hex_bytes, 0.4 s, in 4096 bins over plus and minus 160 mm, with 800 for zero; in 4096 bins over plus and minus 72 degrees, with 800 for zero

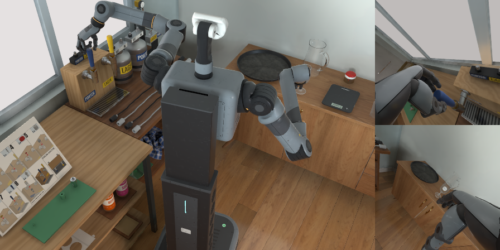R 509 1184 1491, 0 100 0, 32 0 95, 96, tips 17 -13 122, 29 106 123, 6 107 125, -18 107 121. L -485 1002 1612, 0 100 1, 91 0 43, 35, tips 17 -21 124, 26 -72 125, 6 -72 125, -13 -40 66. Base. Camera 1395, 0 68 73, 100 1 0

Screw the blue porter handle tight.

8008008008008008000008008008008008008008008008008008008007F28017FB80A80436BA39800800800800800800800800800800800800800800800
